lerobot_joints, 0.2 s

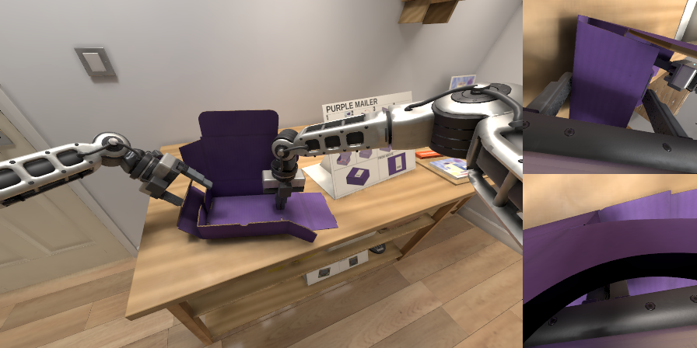R joints 100 26 -117 88 -79 67 -118, 480 -121 15, 0 0 -100, -7 -100 0, 3. L joints 80 48 -87 87 -56 63 -156, 486 115 85, -5 -71 -71, -4 -70 71, 93. Torso joints 378. Base. Head -8 38. Camera 124 -12 424, 78 -11 -62, -14 -99 0
{"right_j1.pos": 99.9, "right_j2.pos": 26.2, "right_j3.pos": -117.5, "right_j4.pos": 88.3, "right_j5.pos": -79.5, "right_j6.pos": 67.4, "right_j7.pos": -118.3, "right_grip.pos": 3, "left_j1.pos": 80.1, "left_j2.pos": 47.6, "left_j3.pos": -86.6, "left_j4.pos": 86.8, "left_j5.pos": -55.8, "left_j6.pos": 62.6, "left_j7.pos": -156.0, "left_grip.pos": 84, "t1.pos": 378.0, "forward.pos": 0.0, "left.pos": 0.0, "turn_left.pos": 0.0, "pan.pos": -8.0, "tilt.pos": 38.1}

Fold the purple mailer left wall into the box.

{"right_j1.pos": 98.9, "right_j2.pos": 25.9, "right_j3.pos": -117.8, "right_j4.pos": 87.6, "right_j5.pos": -79.8, "right_j6.pos": 66.6, "right_j7.pos": -118.8, "right_grip.pos": 4, "left_j1.pos": 81.7, "left_j2.pos": 45.7, "left_j3.pos": -87.4, "left_j4.pos": 88.7, "left_j5.pos": -58.0, "left_j6.pos": 60.5, "left_j7.pos": -152.3, "left_grip.pos": 84, "t1.pos": 377.8, "forward.pos": 0.0, "left.pos": 0.0, "turn_left.pos": 0.0, "pan.pos": -7.9, "tilt.pos": 38.0}
